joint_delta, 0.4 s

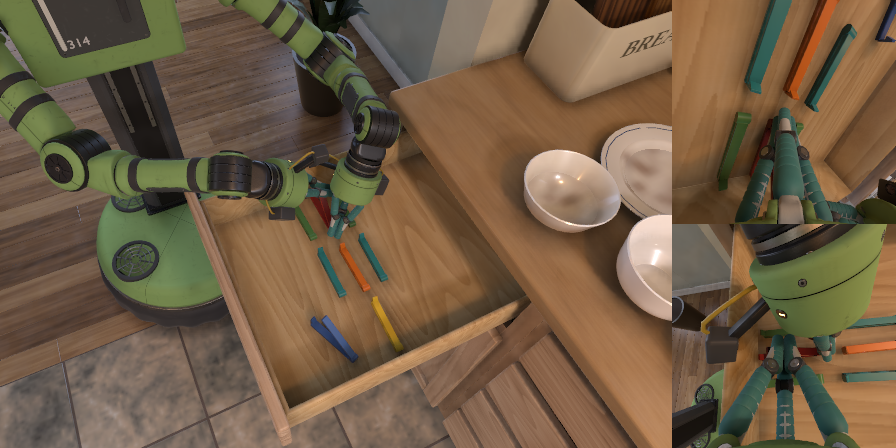R joints 51 -16 -50 62 -119 67 -63, 463 277 78, -5 75 -66, 92 29 27, 2. L joints 28 41 -15 91 66 -91 71, 521 274 22, 22 -41 -89, 77 -49 41, 2. Torso joints 626. Camera 956 23 843, -46 27 -85, 43 90 5

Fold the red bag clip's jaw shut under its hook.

R490500495494498490492498 L500498497493497502497498
